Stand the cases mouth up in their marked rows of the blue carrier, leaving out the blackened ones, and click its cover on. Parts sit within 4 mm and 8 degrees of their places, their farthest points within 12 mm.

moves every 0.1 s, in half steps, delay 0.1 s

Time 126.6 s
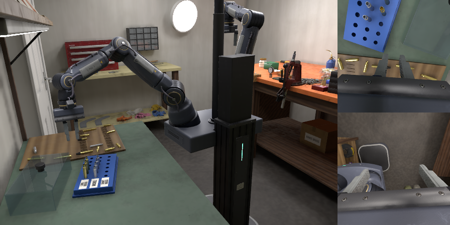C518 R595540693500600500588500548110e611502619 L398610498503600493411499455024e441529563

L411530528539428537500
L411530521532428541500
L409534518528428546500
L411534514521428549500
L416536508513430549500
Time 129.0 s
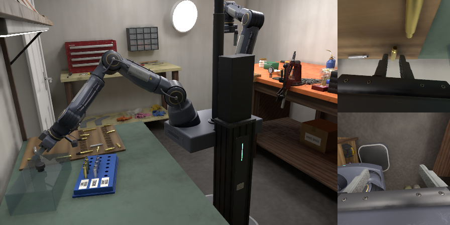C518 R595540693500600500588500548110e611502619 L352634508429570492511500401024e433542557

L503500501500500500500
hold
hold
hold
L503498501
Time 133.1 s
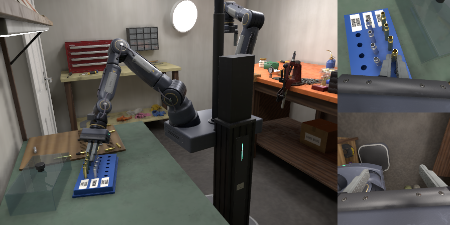C518 R595540693500600500588500548110e611502619 L418628485485572432402500521010e440530578

hold
hold
hold
hold
hold
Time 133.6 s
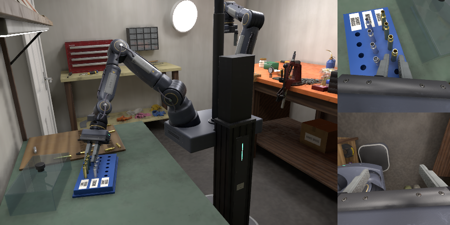C518 R595540693500600500588500548110e611502619 L418629485485572432402500521019e439531578

hold
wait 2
L504494517504494499500
L507490539511484498505
L507488572523468499500
L506490599535454498500
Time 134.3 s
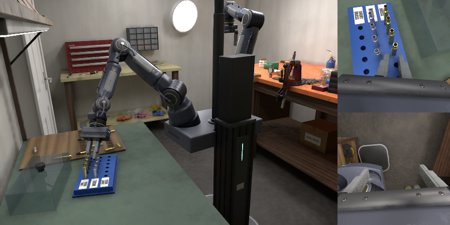C518 R595540693500600500588500548110e611502619 L418628491491576436401500513019e441530581

L506492624545440503500
L504496639550432507500
L501498649553428515500
L496498649551428522500
L494498649548428528500
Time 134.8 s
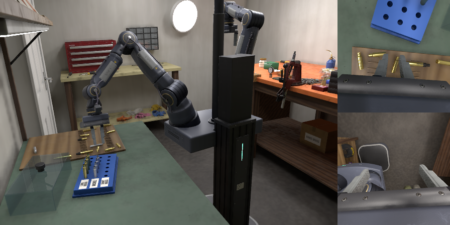C518 R595540693500600500588500548110e611502619 L419626526511596475410499456024e449522588

L490498644544428533500
L486498641538428539500
L484496641534428544500
L481496638527430547500
L483498622519434547500
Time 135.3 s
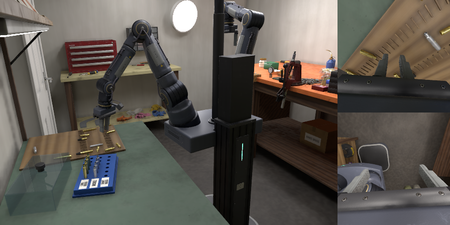C518 R595540693500600500588500548110e611502619 L415626564480598509456499410024e467509585

L489498594513448537500
L495500554506468523500
L497502538501476516500
L496500534501478516500
L496498537501480516500
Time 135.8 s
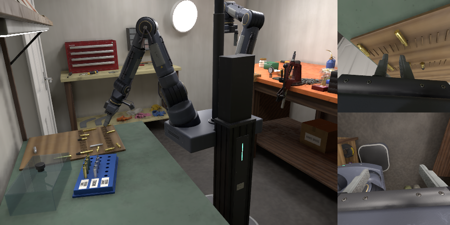C518 R595540693500600500588500548110e611502619 L413626583453588502493499400024e476505577

L493494536501480519500
L493500548499476520500
L490506567497462528500
L490512574495458532500
L497514560496468527500
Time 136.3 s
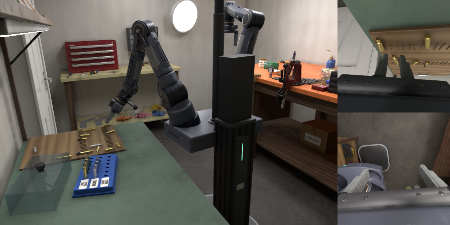C518 R595540693500600500588500548110e611502619 L410627597437576486520499402024e470508585

L499510532498480516500
L499504510
hold
hold
hold
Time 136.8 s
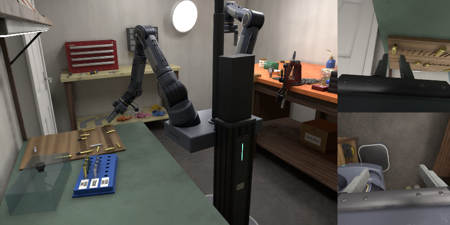C518 R595540693500600500588500548110e611502619 L410629603432570477533500406024e469514603

hold
hold
L501500497
hold
L501500497
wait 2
L501512497500502500500
L502524496500506500500
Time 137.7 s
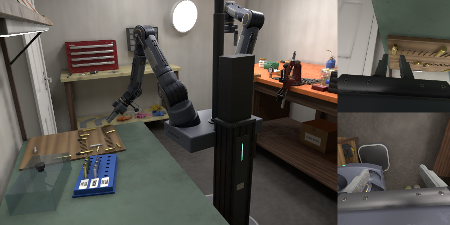C518 R595540693500600500588500548110e611502619 L410629603432570477532500405024e469514603

L503526498
L502522499500502500476
L502512499
hold
hold
